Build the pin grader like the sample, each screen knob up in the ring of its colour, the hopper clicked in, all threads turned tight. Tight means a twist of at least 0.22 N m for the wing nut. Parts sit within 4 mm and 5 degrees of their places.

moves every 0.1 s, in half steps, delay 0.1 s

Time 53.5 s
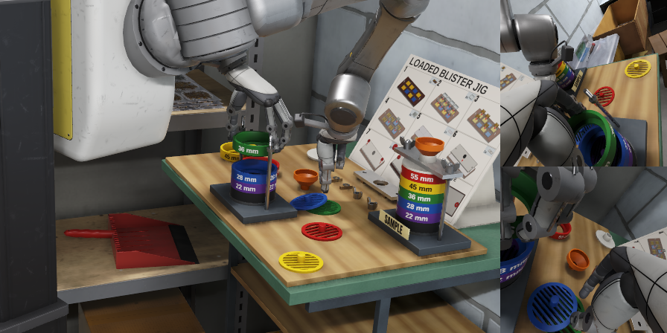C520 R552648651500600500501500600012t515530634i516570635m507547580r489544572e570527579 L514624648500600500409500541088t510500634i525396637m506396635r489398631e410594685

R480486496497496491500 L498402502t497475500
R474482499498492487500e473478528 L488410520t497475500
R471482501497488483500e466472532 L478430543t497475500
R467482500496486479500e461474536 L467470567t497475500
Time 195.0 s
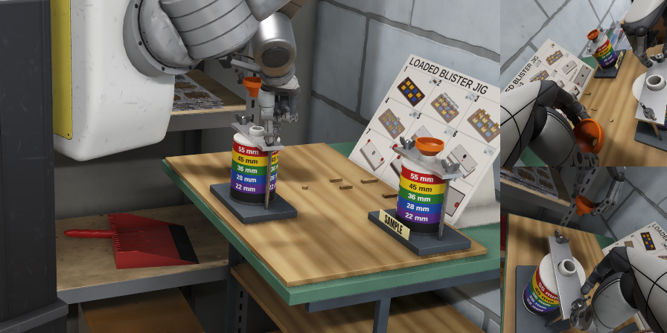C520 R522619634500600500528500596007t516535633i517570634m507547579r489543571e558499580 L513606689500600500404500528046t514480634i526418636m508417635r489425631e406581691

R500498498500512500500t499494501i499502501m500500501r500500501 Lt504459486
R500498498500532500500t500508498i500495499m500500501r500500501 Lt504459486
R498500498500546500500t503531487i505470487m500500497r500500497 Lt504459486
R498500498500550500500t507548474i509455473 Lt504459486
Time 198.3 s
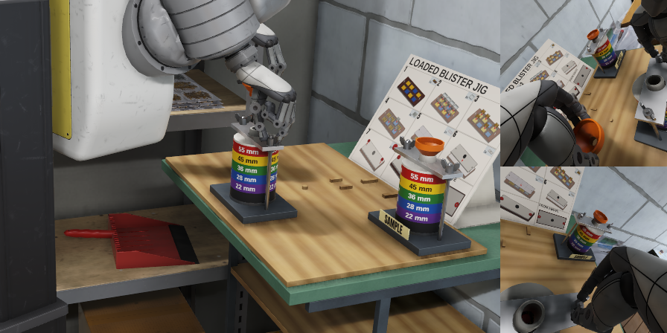C520 R522618634500600500595500469005t516535635i518563635m507548569r489546562e546515598 L513606689500600500404500528046t514480634i526418636m508417636r489425631e406581690

R500502500500536500500t500504499m500499503r500499502 Lt505459486
R500502500500530500500i499500500m500500503r500499502 Lt505459486
Rt500504499m500500503r500499503 Lt505459486
Ri498501500m500500503r500499503 Lt505459486m499517494
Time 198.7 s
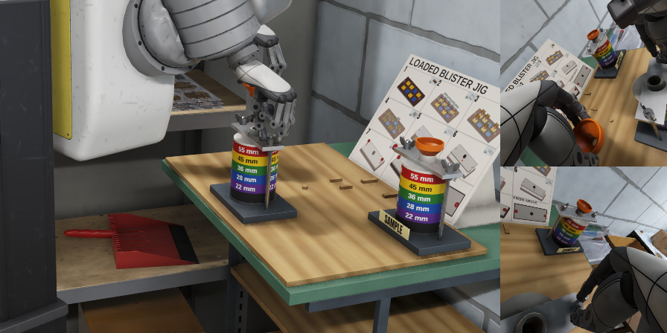C520 R522618633500600499588500453005t516533635i519563635m507547573r489545564e547517599 L513606689500600500404500528046t514480634i526418636m508417635r489425631e406581690

Rt501504499m500500503r500499503 Lt505459486
Ri498501500m500500503 Lt505459486
Rr500500502 Lt505459486
Rt501505499i499500500r500500501 Lt505459486
R500500500502494500500t501504499i499501500 Lt505459486
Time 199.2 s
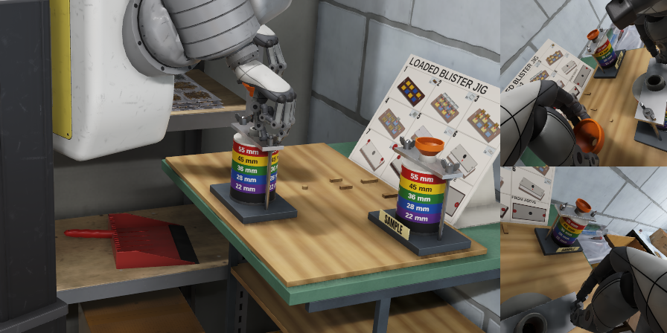C520 R522618633500600499588500453006t516533635i519563635m507547576r489544568e547517599 L513606689500600500404500528046t514480634i526418636m507417635r489425631e406581690

R500496500502478500500t500500499i498505501m500500502r500500502 Lt505459486
R502492500502472500500t499496500i497508501m500500503r500500503 Lt505459486
R502486498500472498500t499494500i498509501m500500503 Lt505459486
R500474498500480498500i498507500 L501496484t505459486
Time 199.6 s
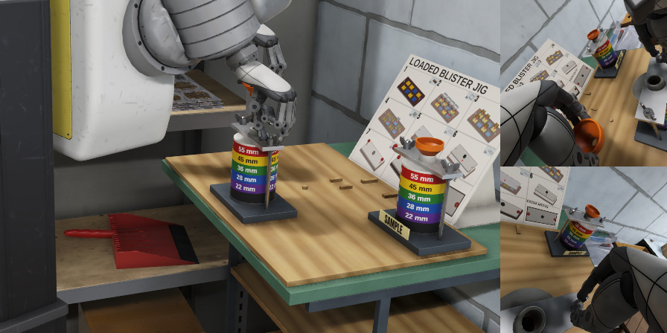C520 R522618634500600500595500468011t515531634i517569636m507547579r489544570e547514598 L513606689500600500404500528046t514480634i526418636m507417635r489425631e406581691

R499462496500490500500i499503500 L502494468t505459486
R504446487500490500500 L501490447500500500500t505459486i496528492
R511434474500486500500i500499500 L503488429t505459486
R521436449500480500500e528438446 L506486414t505459486
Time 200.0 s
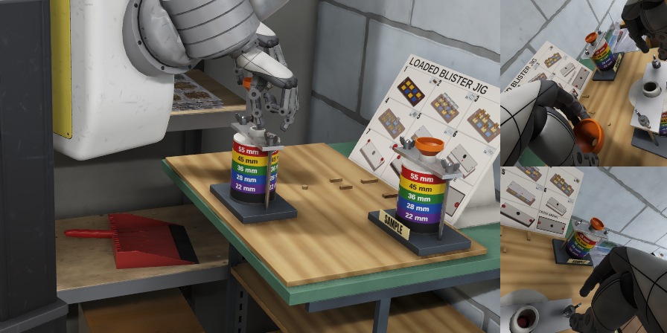C520 R523608633500600500598500479016t515528634i516573636m507547580r489544571e549505592 L513604682500600500404500527046t514480634i524418636m507417635r489425631e407582690

R532446425500474500500e539438430 L506486401t505459486i498527492
R533464419500476500500e543454431 L506490397t505459486
R530482426500484500500e537474444 L506496399t505459486
R521502451498492500500 L503506415t505459486i498527493
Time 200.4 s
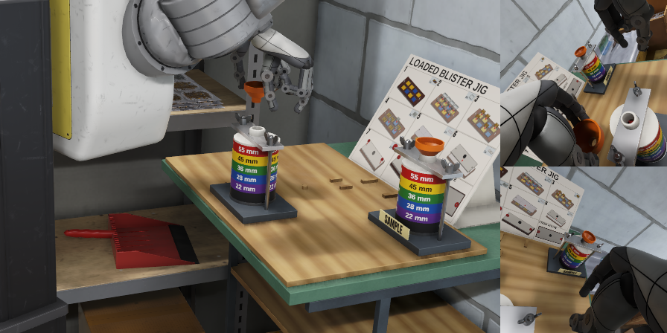C520 R529598618500600501600500496015t515528634i516573636m507547580r489544571e556494578 L514602661500600500404500527046t514480634i524418635m507417635r489425631e413586688

R511518475498496500500 L502518433t505459486
R501518492 L501524460t505459486
R498508498 L499526482t505459486
L497520491t505459486
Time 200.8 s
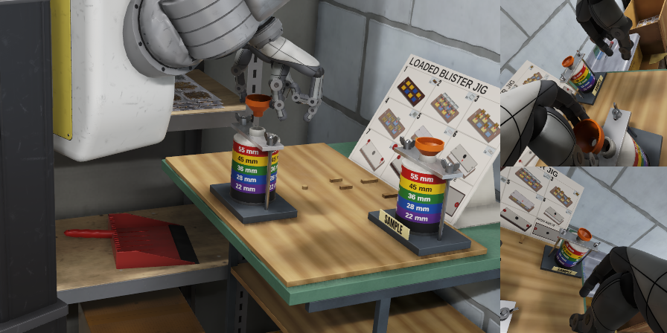C520 R531601613500600500600500499015t515528634i516573636m507547580r489544571e558495577 L515606649500600500404500527046t514480634i524418636m507417635r489425631e416591686

Lt504459486
Lt504459486
Lt504459486
Lt504459486
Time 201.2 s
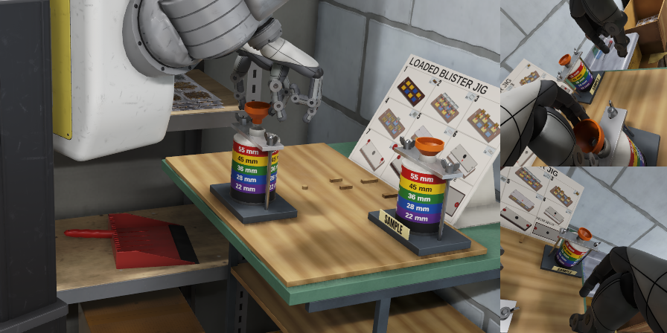C520 R531601613500600500600500499015t515528634i516573636m507547580r489544571e558495577 L515608649500600500404500528046t514480634i524418636m507417635r489425631e415591685

Lt504459486
Lt504459486
R500500498 Lt504459486
Lt504459486
Lt504459486
Lt504459486
Lt504459486
Lt504459486
L501502496t503459486
L501506496t503459486
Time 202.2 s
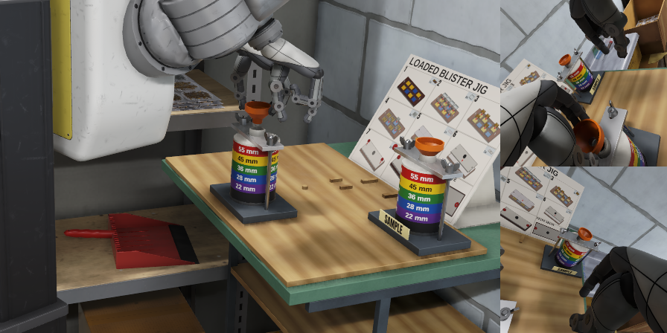C520 R531601613500600500600500499015t515528634i516573636m507547580r489544571e558496577 L515608649500600500404500528046t514480634i524418636m507417635r489425631e415591686

L501510496t503459486
L498512498t503459486
L498514498t503459486
L498514498t503459486
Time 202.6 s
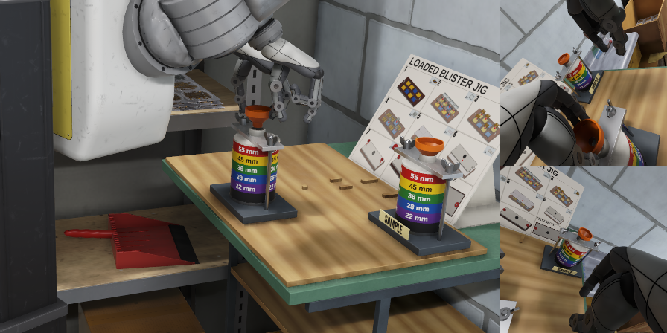C520 R532601613500600500600500499015t515528634i516573636m507547580r489544571e558496577 L515611649500600500404500528046t514480634i524418636m507417635r489425631e415593685

L500514498t503459486
L500514498t503459486
L501514496t503459486m500516495
L499514496t503459486
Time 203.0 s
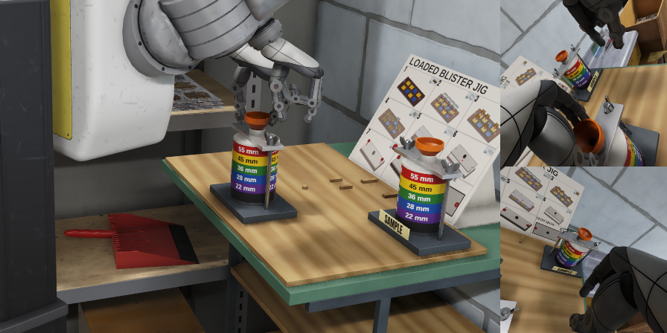C520 R531601613500600500600500499015t515528634i516573636m507547580r489544571e558496577 L515614649500600500404500528046t514480634i524418635m507418635r489425631e414595684

L498520498t503459487
L498522498t503459487
L498522498t504458485i499526493m499515497
L498518498t505458485
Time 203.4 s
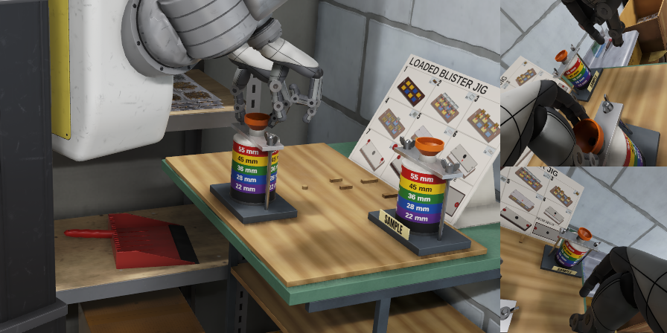C520 R531601613500600500600500499015t515528634i516573636m507547580r489544571e558496577 L515615649501600500404501527046t514480634i524418635m507418635r489425631e413595683

L498510498t505458485
L498502498t504458486
L499496496t504458485
L499492496t504458485
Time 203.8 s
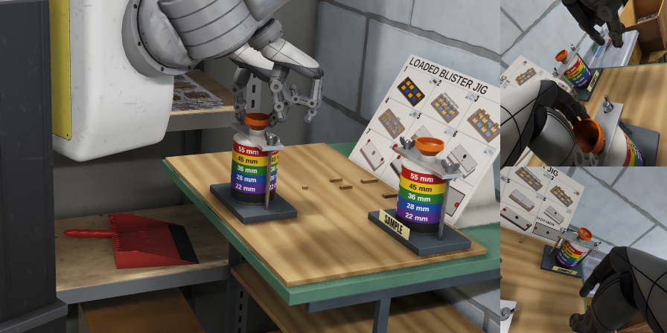C520 R532602613500600500600500499015t515528634i516573636m507547580r489544571e558496577 L515614649500600500404500527046t514480634i526418635m506418635r489425631e414595684

Lt504458485
Lt505458485
Lt505458485
Lt505458485
Lt505458485
Lt505458485
Lt505458485
Lt505458485
Lt505458486
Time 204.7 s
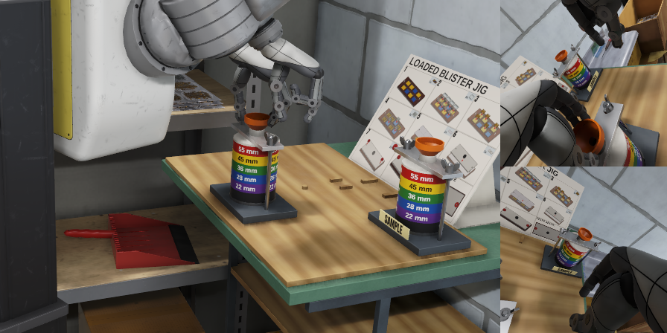C520 R532601613500600500600500499015t515528634i516573636m507547580r489544571e558496577 L515614649500600500404500527046t514480634i526418635m506417636r489425631e414595684

Lt502476494i498515497m500509498
L499492496t500498500i500501500m500501500
L499490496t500501500i500499500m500499500r500499500
hold
L498492498i500499500m500499500r500498500
Lt500500499r500498500
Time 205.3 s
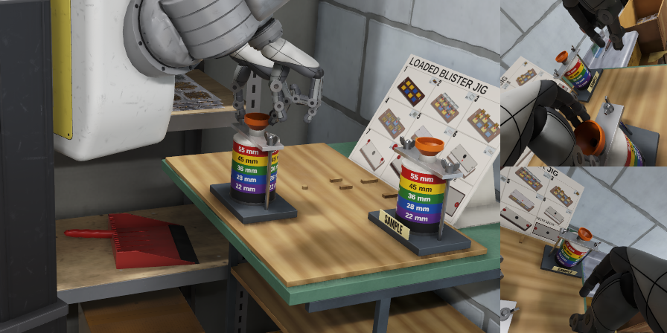C520 R531601613500600500600500499015t515528634i516573636m507547580r489544571e558496577 L515613649500600500404500528050t513482634i526416636m506415636r489424631e414594684

L500488498t499504500i500496500m500496500r500495500
L500472498500498500500t499508499i499492499m500492499r500489500
L498454500500494500500t498510500i499490500m500490499r500485500
L495438505500490500500t499506500i499494500m500494500
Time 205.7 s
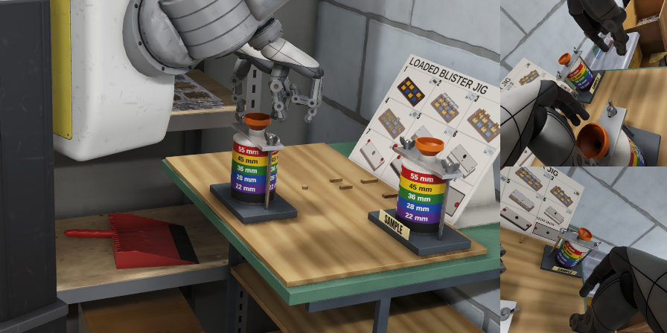C520 R532601613500600500600500499015t515528634i516573636m507547580r489544571e558496577 L515609649500600500404500526061t512487633i525410635m506409635r489416631e415592685

L487436526500486500500t500502500i500499500m500499500
L472456562500482500500t500499500m500502500
L462476587500478500500
L457486594500478500500e438484505
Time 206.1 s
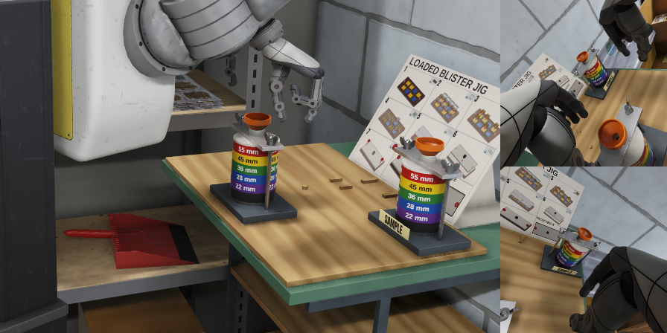C520 R532601613500600500600500499015t515528634i516573636m507547580r489544571e558496577 L510598661500600500401500512067t512491633i525408635m506407635r489407631e408584689

L460492586500482500500
L469502572500488502500
L479512551502492502500
L489518526502496500500
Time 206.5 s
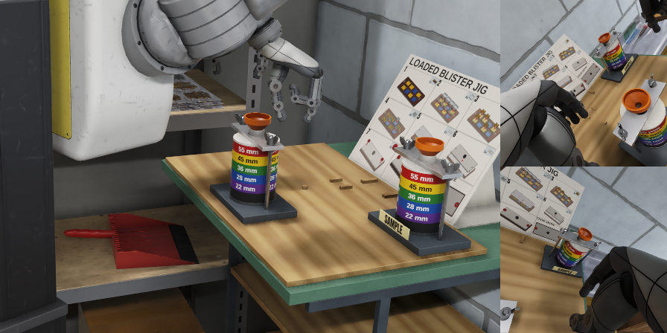C520 R531601613500600500600500499015t515528634i516573636m507547580r489544571e558496577 L503598678500600499400500502067t512491634i525408635m506407635r489407631e397582690

L495520507
L498510500
hold
hold
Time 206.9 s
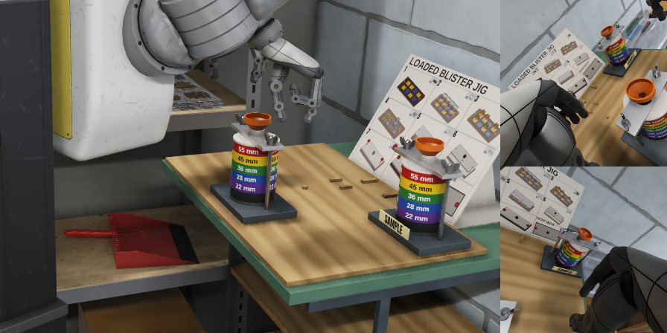C520 R531601613500600500600500499015t515528634i516573636m507547580r489544571e558496577 L502601679500600500400500502067t512491634i525408635m506407635r489407631e396583689

hold
hold
hold
hold
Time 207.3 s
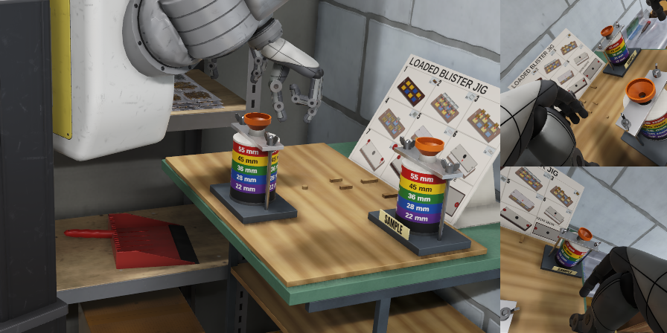C520 R531601613500600500600500499015t515528634i516573636m507547580r489544571e558496577 L502601679500600500400500502067t512491634i525408635m506407635r489407631e396583689

hold
hold
hold
hold
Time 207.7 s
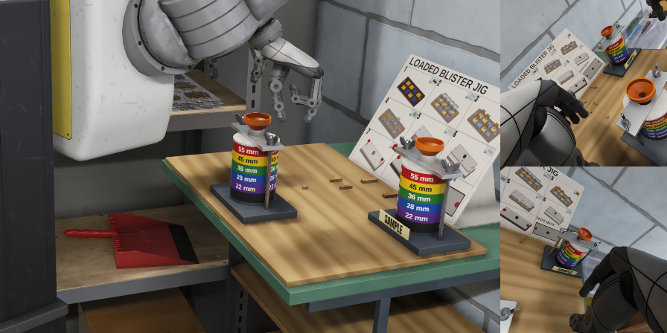C520 R531601613500600500600500499015t515528634i516573636m507547580r489544571e558496577 L502601679500600500400500502067t512491634i525408635m506407635r489407631e396583689

done
